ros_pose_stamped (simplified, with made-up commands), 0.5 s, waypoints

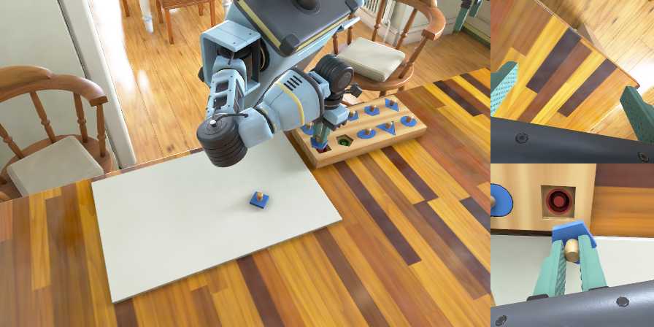R 372 -231 109, -1 -1 -100, 99 -17 0, 15. L 463 400 245, 0 0 -100, 0 100 0, 110. Base. Camera 748 -935 853, -46 49 -74, 73 68 0
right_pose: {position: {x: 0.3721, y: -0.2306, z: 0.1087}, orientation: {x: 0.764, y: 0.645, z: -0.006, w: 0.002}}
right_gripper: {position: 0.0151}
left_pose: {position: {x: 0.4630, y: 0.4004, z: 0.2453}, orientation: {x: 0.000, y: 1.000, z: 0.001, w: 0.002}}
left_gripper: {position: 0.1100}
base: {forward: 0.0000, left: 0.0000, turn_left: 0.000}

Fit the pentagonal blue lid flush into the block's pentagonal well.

right_pose: {position: {x: 0.3980, y: -0.1335, z: 0.0858}, orientation: {x: 0.762, y: 0.648, z: -0.001, w: -0.003}}
right_gripper: {position: 0.0083}
left_pose: {position: {x: 0.4632, y: 0.4005, z: 0.2446}, orientation: {x: 0.000, y: 1.000, z: 0.001, w: 0.002}}
base: {forward: -0.0001, left: 0.0001, turn_left: 0.000}
